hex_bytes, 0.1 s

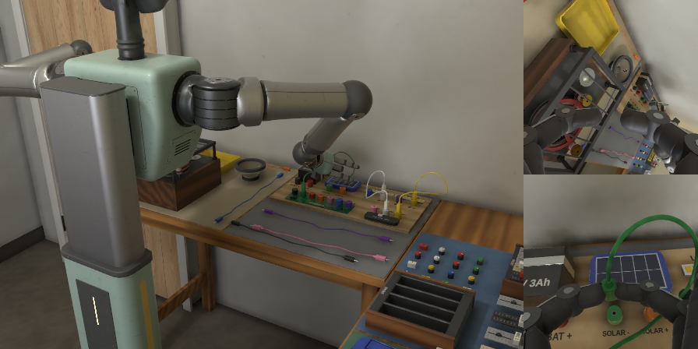R 220 763 1772, 44 54 72, 85 0 -53, 6, tips 0 -13 129, 23 87 141, 0 10 130, -23 77 146. L -384 561 1882, 68 69 25, 69 -71 12, 15, tips 0 18 129, 23 -102 129, 0 -15 130, -23 -103 129. Base. Camera 849, -1 40 92, 100 3 0

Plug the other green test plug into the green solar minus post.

7998048057F18097E9FFF80080C7FA80080D7FD8007ED7F480080B7F4800800800800800800E18800800800800800800800800800800800800800800800
